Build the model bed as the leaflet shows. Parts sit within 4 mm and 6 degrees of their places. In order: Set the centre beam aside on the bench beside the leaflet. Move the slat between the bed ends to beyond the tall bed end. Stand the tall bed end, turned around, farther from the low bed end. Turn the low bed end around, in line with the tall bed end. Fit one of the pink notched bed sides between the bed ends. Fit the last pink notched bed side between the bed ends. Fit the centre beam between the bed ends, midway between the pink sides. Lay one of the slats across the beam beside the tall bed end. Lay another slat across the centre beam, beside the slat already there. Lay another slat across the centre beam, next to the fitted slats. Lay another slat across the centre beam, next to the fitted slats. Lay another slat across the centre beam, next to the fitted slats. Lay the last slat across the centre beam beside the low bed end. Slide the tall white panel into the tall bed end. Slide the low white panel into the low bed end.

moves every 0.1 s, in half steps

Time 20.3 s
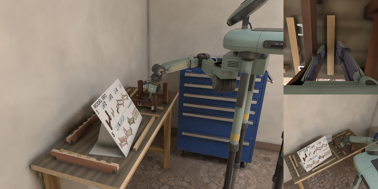C521 R510650610476597505534504594033e608585642

R500482504481498491500
R500482506481498491500
R500486504483500492500
R499488503489500494500
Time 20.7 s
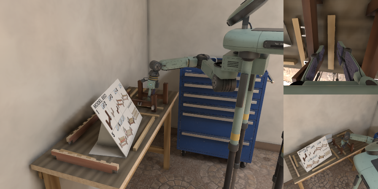C521 R510646612483598490534515593037e607587642

R500494500494500496500
hold
R500500500
hold
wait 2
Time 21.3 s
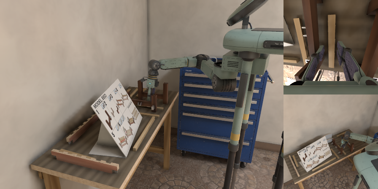C521 R510645612485598488534517592037e607587642

R497522499
R497542499498500501500
R496550500
R497542499
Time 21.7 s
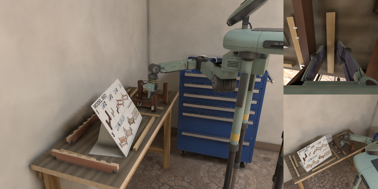C521 R509653612485598487534518592037e606590643

R497524499
R499508498
hold
R500500500500500500463
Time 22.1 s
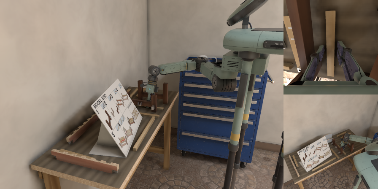C521 R509655611485598487534518592037e606592643

hold
hold
hold
hold
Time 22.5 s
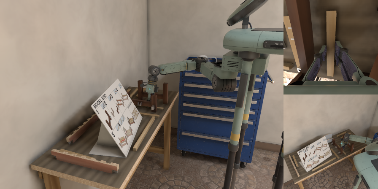C521 R509655611485598487534518592024e606592643

hold
hold
hold
hold
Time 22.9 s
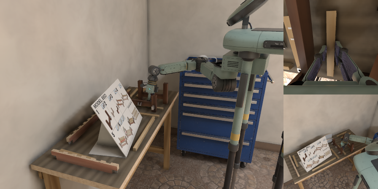C521 R509655611485598487534518592023e606592643

hold
R502478499
R502452499
R501432502
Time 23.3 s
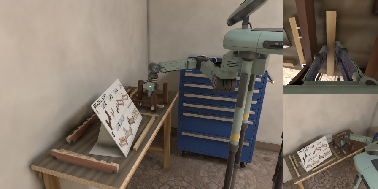C521 R509649611484598487534518592023e606589643

R501424502
R502412506
R501404508
R504396514
